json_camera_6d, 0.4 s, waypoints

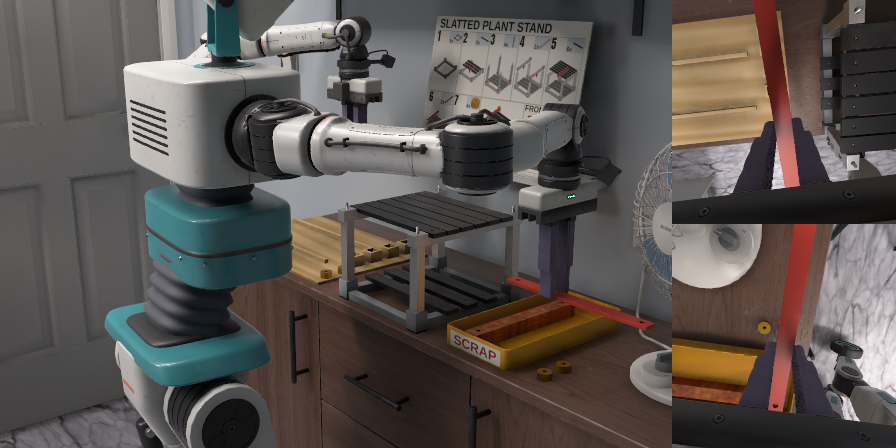R 344 99 1402, 2 96 27, -81 18 -56, 21. L 41 -146 1896, 2 96 27, 61 20 -77, 21. Base. Camera 642, -2 -96 -27
{"right": {"position": [0.344, 0.099, 1.402], "rotation": [0.583, 0.207, -0.786, -0.812, 0.177, -0.556], "gripper": 0.021}, "left": {"position": [0.041, -0.146, 1.896], "rotation": [0.791, -0.180, 0.584, 0.611, 0.203, -0.765], "gripper": 0.021}, "base": [0.000, 0.000, 0.000]}

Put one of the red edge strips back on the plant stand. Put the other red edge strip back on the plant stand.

{"right": {"position": [0.283, 0.005, 1.479], "rotation": [0.625, 0.203, -0.754, -0.781, 0.179, -0.599], "gripper": 0.000}, "left": {"position": [0.083, -0.136, 1.827], "rotation": [0.822, -0.173, 0.543, 0.569, 0.210, -0.795], "gripper": 0.000}, "base": [0.000, 0.000, 0.000]}
